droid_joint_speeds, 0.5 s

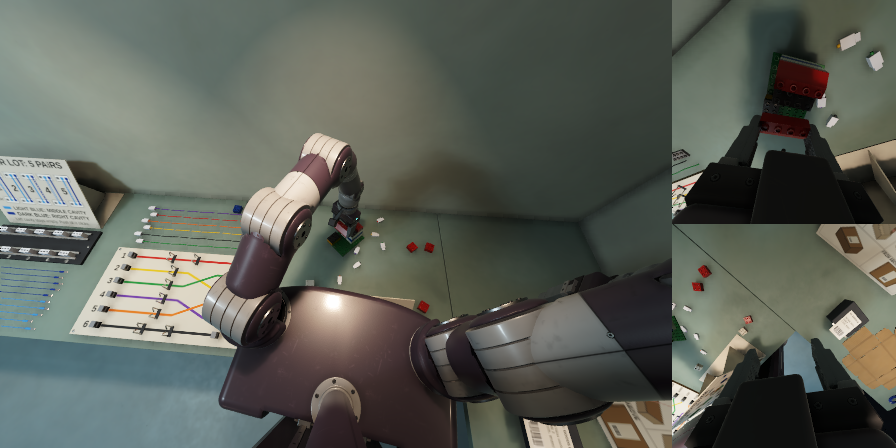R joints 61 -5 17 123 0 45 -31, 192 -429 405, 0 -1 -100, -50 -87 1, 74. L joints -17 56 23 77 -4 30 -13, 453 80 115, -11 7 -99, -55 -84 0, 63. Torso joints 846. Base. Head 12 60. Camera 7 12 925, 49 10 -87, 21 -98 0

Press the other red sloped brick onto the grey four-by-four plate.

[0.00, 0.00, 0.00, 0.00, 0.00, 0.00, 0.00, 0.21, -0.05, 0.11, -0.04, -0.12, -0.01, 0.07, -0.02, 0.44, 0.000, 0.000, 0.000, 0.000, 0.00, 0.00]
